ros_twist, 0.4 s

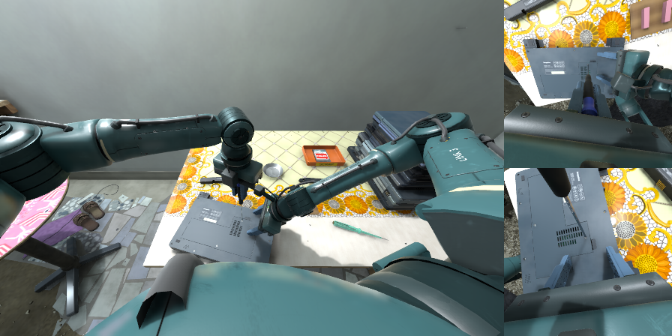R 365 -130 39, 34 46 -82, 82 -57 2, 66. L 387 -94 189, 1 0 -100, -75 -66 -1, 17. Base. Head -20 45. Camera 105 -28 574, 67 -24 -71, -34 -94 0

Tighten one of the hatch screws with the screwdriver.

right_twist: {linear: {x: 0.000, y: 0.000, z: 0.000}, angular: {x: 0.00, y: 0.00, z: 0.00}}
right_gripper: {position: 0.066}
left_twist: {linear: {x: 0.005, y: 0.002, z: 0.000}, angular: {x: 0.01, y: 0.01, z: -1.29}}
left_gripper: {position: 0.000}
cmd_vel: {linear: {x: 0.000, y: 0.000}, angular: {z: 0.000}}
head: {pan: 0.00, tilt: 0.00}
